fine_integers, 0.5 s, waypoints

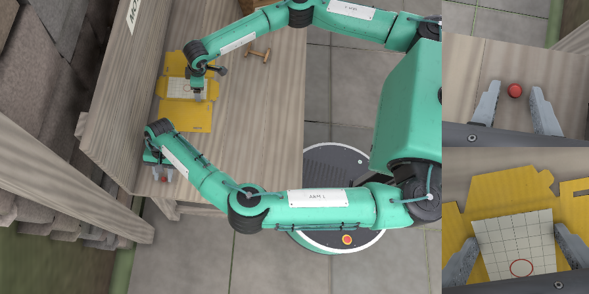R 743 -76 14, 0 0 -100, -25 97 0, 91. L 749 298 21, -8 42 -90, 99 17 0, 36. Base. Camera 491 543 1154, 8 -34 -94, -96 -29 2
74306,-7623,1407,-3946,31154,2,9130,74870,29819,2129,-17903,-21199,-3976,3570,0,0,0

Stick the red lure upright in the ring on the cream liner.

74270,-7616,2076,-3953,31151,21,10035,74907,29771,2437,-17906,-21189,-3948,922,2,10,3
